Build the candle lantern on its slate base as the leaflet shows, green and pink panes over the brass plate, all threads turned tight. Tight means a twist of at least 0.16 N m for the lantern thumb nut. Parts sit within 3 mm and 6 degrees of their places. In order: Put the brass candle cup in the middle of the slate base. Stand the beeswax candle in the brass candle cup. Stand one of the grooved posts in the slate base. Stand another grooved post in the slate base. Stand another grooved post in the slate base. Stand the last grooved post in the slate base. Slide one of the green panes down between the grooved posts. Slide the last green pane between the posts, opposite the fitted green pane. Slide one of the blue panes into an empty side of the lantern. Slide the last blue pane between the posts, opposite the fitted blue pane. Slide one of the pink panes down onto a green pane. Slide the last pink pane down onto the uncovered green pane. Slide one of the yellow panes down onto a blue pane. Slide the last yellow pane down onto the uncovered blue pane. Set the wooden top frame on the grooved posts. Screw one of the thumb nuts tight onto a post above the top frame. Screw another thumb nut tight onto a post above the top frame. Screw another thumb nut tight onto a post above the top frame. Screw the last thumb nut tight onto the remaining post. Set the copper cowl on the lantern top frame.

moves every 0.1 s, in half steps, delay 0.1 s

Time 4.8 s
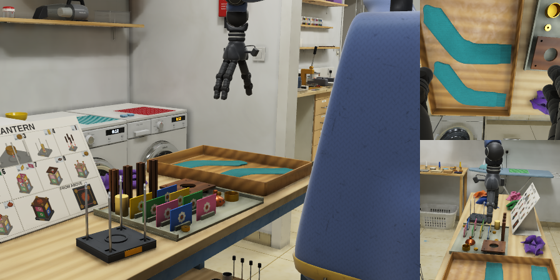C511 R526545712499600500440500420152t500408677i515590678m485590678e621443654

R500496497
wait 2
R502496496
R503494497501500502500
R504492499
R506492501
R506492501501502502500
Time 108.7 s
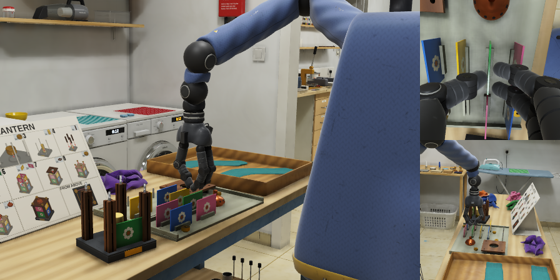C511 R491601612500600500578500438006t500485676i515514678m485514678e576466659

R498508501500498500500
R498518501
R500526500t500499500
R502530496
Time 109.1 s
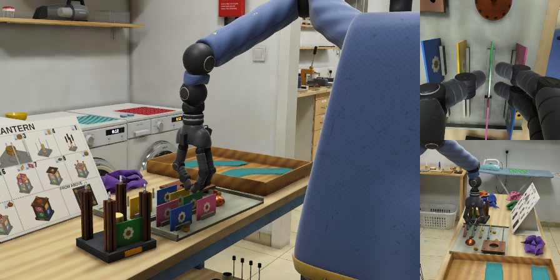C511 R491603613500600500579500439011t500483677i515516678m485517678e575467660

R502526496
R500514497500500500500
R500502497
hold
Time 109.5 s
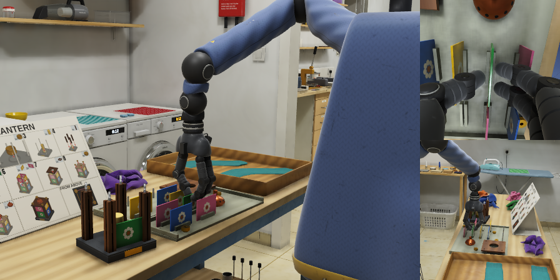C511 R491609613500600500579500439012t500482677i515517678m485517678e573471661

hold
Rt500505500i500495500m500496500
Rt500506500i500494500m500495500
Rt500506500i500494500m500495500
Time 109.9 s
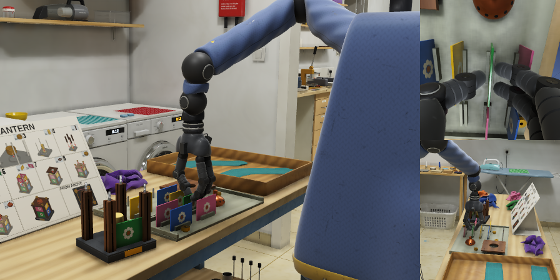C511 R491609613500600500579500439011t500483677i515516678m485516678e573471661

Rt500506500i500494500m500495500
R500494497m500495500
R500478497t500503498i500497498m500498499
R500458497t500509495i500492496m500494497e512476493
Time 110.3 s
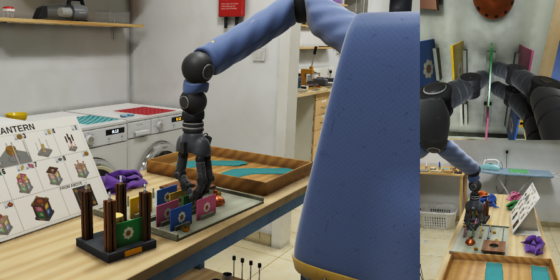C511 R491609613500600500579500439000t500488678i515511679m485511679e573471661

R499432496t500514492i500488494m500490495e518462488
R494414489t500516493i500488495m500488495e519452482
R475414472499504498500t500515493i500488495
R452424454499506498500
